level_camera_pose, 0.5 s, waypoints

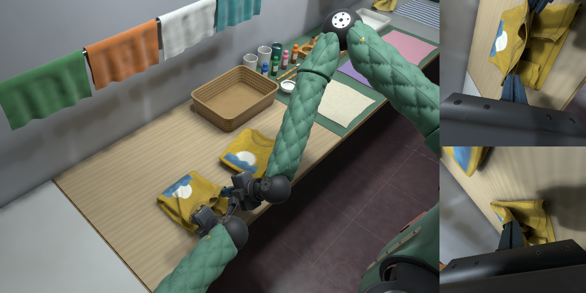R 32 963 740, -66 63 41, 33 73 -60, 2. L -54 962 634, -46 65 61, 56 74 -36, 3. Base. Camera 1027, 1 71 70, 100 -2 0
R508741435434563541533573440002 L487741409454565561556574464003 B500500500

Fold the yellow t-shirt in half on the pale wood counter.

R511746432433560543530576442005 L490746405451561563554577466006
